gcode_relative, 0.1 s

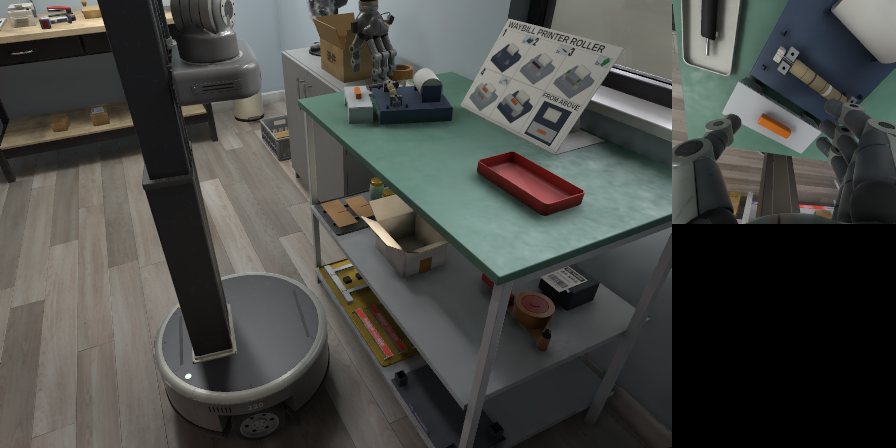R 553 242 1024, 2 -5 -100, 33 -94 6, 109, tips 0 -71 176, 30 62 178, 0 61 178, -30 61 178. Base. Camera 33 -1204 1478, 21 79 -57, 96 -28 -3

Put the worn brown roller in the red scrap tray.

G91 G1 X4.2 Y-3.3 Z1.3 A0.1 B-0.2 C3.9 S91.7
M100 (thumb) 0.0 3.3 0.0
M100 (index) 0.0 -3.5 -0.1
M100 (middle) 0.0 -4.8 -0.1
M100 (ring) 0.0 -5.0 -0.1
